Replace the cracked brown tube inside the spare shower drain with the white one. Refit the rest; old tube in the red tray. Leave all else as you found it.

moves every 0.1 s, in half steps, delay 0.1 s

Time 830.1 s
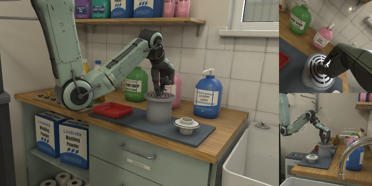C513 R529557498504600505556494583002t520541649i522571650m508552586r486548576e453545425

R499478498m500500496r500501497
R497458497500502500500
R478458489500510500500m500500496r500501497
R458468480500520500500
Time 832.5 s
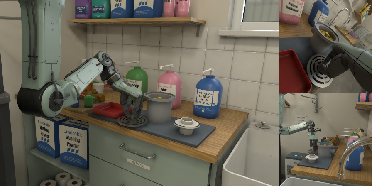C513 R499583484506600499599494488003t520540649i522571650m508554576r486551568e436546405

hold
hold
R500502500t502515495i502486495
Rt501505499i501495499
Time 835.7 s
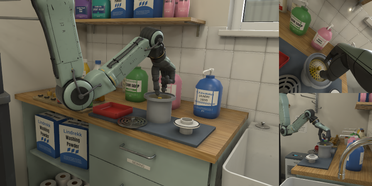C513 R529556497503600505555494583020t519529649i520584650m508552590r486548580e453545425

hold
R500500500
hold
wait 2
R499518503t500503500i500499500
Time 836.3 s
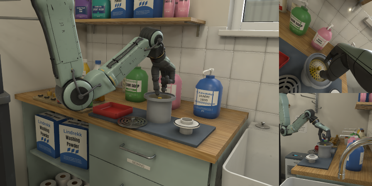C513 R529556497504600505555493583020t519529649i520584650m508552590r486548580e453545425

R498534505t500506500i500496500
R496538506
R497532503t500505500i500496500
R500520500t500505500i500496500
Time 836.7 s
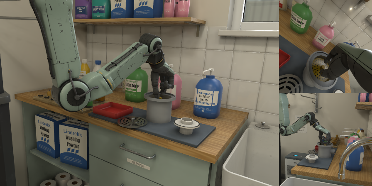C513 R528562498503600505555494583013t519534649i520580650m508552590r486548580e451546424

Ri500496500
Rt500505500i500496500
Rt500505500i501495500
Rt500505500i501495500
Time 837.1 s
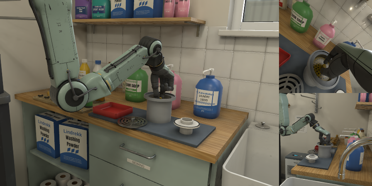C513 R528564498504600505555494583006t519539649i521576650m508552590r486548580e450546423

Rt500505500i501495500
Rt500504499i500496499m500500499
Rt501511496i501489496m500500497r500501497
Rt502518493i503483493m500499496r500500496
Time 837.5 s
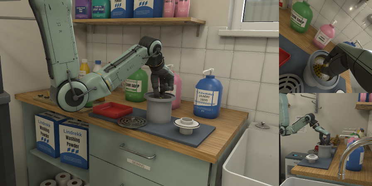C513 R528564498504600505555493583003t519541650i521574651m508552590r486548580e450546423

Rt502519493i503482494m500500496
R500496500t502520493m500500496r500500497
R500476500m500500496r500500497
R500452500t502518494i503482494m500500496r500500497
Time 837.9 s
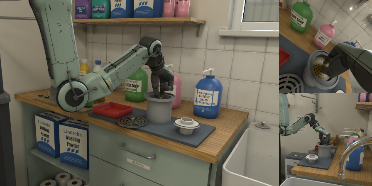C513 R528563498504600505556494583001t519543648i521573650m508552584r486548575e450546423

R504436499m500500496r500501497
R513430495m500500496r500501497
R540452482
R568478471m500500497r500501497
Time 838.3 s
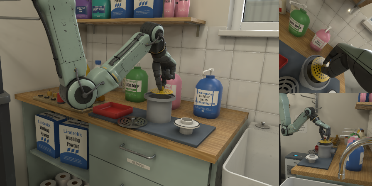C513 R531550497504600506555493583001t519543648i522573650m508552579r486549571e456545427

R588494461t503515495i502485495m500501497r500501497
R595500458t503517494i502483494
R597508457t503518494i503482494m500502498r500502498
R593518458
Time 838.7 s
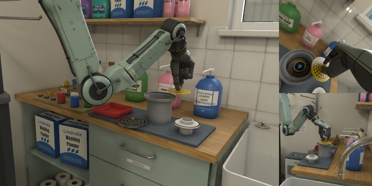C513 R547549490503600505555494583002t519543648i521573650m508553576r486550568e468542429

R583540465
R572564469
R561582474
R549588478499502498500
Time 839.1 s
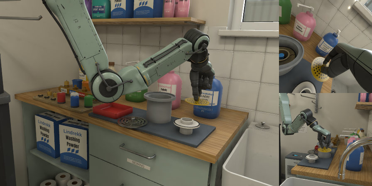C513 R568559481503600505555494583002t519543648i522573650m508555575r486552567e478539428

R529594486
R509592494
R498574501
R496550501
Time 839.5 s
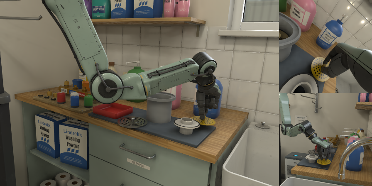C513 R573579478502600505556494583002t519543648i522573650m508555575r486552567e478539426

R496524501499500498500
R498508501t503515495i501485495
Rt503510497i500490497
Rt503508498i500492498
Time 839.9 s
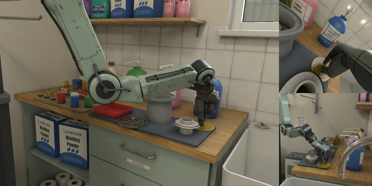C513 R573583478503600505556494583002t519543648i521573650m508555575r486552567e476539426

Rt503506498i501494498
Rt501502499i501498499
R500502500t500501500i501500500
Rt500499500i500501500
hold
R500500500t500499500i499501500
R500494500t500497500i499502500
R498472501t500491500i499507500m500498503r500498503
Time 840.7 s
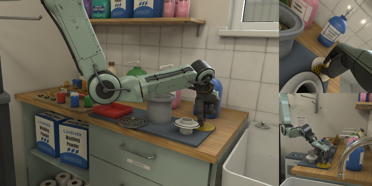C513 R573584478503600505556494583006t519540648i521575650m509555575r486552567e476539426

R494448502t500491500i499507500m500500505r500497507
R477426512495500498500i499505500m500498509r500497509
R457412522492500497500i500501500m499500507r500498508
R442410527490500496500m499500504r500499506
